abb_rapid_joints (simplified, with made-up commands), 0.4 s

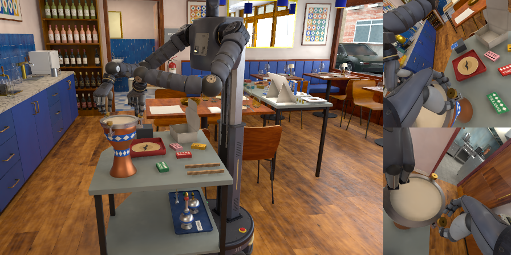R joints 47 25 -50 81 50 -61 -2, 625 -93 310, 0 0 -100, 77 64 0, 35, tips 15 22 125, 24 72 125, 7 72 126, -10 40 66, -22 39 59. L joints 46 25 -54 88 78 -75 -51, 495 29 309, 0 0 -100, 11 99 0, 34, tips 15 -23 124, 24 -71 126, 7 -71 125, -9 -40 65, -21 -39 60. Torso joints 930. Base. Camera 1029 1344 666, -51 -81 -30, -85 53 0
T_ROB_R: MoveAbsJ [47.1,25.2,-49.9,80.9,49.9,-61.3,-1.7], v10, fine, tool0;
T_ROB_R: g_MoveTo 34.8;
T_ROB_R: Set_thumb [14.9,21.9,124.7];
T_ROB_R: Set_index [23.7,71.7,125.2];
T_ROB_R: Set_middle [6.7,71.7,125.5];
T_ROB_R: Set_ring [-9.6,39.9,65.8];
T_ROB_R: Set_little [-21.7,38.9,59.0];
T_ROB_L: MoveAbsJ [46.4,24.5,-54.5,87.8,78.1,-74.9,-50.8], v10, fine, tool0;
T_ROB_L: g_MoveTo 33.6;
T_ROB_L: Set_thumb [14.6,-22.7,124.3];
T_ROB_L: Set_index [23.9,-71.4,125.7];
T_ROB_L: Set_middle [6.7,-71.2,125.0];
T_ROB_L: Set_ring [-9.4,-39.8,65.4];
T_ROB_L: Set_little [-21.0,-39.4,59.5];
Set_torso [929.5];
Set_base [0.0,0.0,0.0];

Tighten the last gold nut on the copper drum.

T_ROB_R: MoveAbsJ [50.7,28.7,-46.9,80.1,55.9,-64.9,-6.3], v150, fine, tool0;
T_ROB_R: g_MoveTo 38.4;
T_ROB_R: Set_thumb [14.9,19.9,124.7];
T_ROB_R: Set_index [23.7,73.6,126.1];
T_ROB_R: Set_middle [6.7,73.6,125.5];
T_ROB_R: Set_ring [-9.6,39.8,65.8];
T_ROB_R: Set_little [-21.5,38.9,59.1];
T_ROB_L: MoveAbsJ [46.1,34.2,-49.7,96.2,84.0,-79.5,-50.7], v200, fine, tool0;
T_ROB_L: g_MoveTo 37.2;
T_ROB_L: Set_thumb [14.6,-20.7,124.3];
T_ROB_L: Set_index [23.9,-73.4,125.7];
T_ROB_L: Set_middle [6.7,-73.2,125.0];
T_ROB_L: Set_ring [-9.4,-40.0,65.4];
T_ROB_L: Set_little [-20.8,-39.3,59.6];
